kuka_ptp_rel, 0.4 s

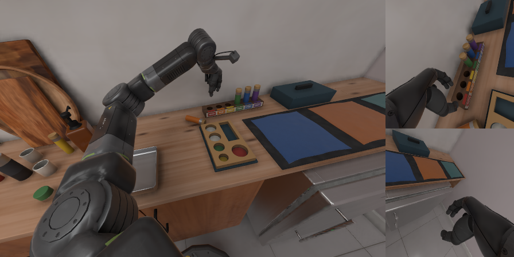R joints 133 68 -90 109 -93 90 -135, 470 -330 221, 0 0 -100, 100 -9 0, 42, tips 15 18 124, 23 75 126, 7 75 125, -10 40 66, -22 39 60. L joints 104 59 -72 90 65 -88 40, 583 385 150, -1 7 -100, -97 -25 -1, 40, tips 15 -19 124, 24 -74 126, 6 -74 126, -10 -41 66, -22 -39 59. Torso joints 205. Base. Head 43 36. Camera 123 60 416, 51 56 -65, 68 -73 -9

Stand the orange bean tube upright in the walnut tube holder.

R: PTP_REL {A1 -0.05, A2 -0.06, A3 -0.03, A4 -0.09, A5 -0.02, A6 -0.04, A7 -0.03}
L: PTP_REL {A1 -1.49, A2 4.64, A3 -2.94, A4 13.64, A5 -6.41, A6 -5.98, A7 1.75}
L: GRIP(39.9)
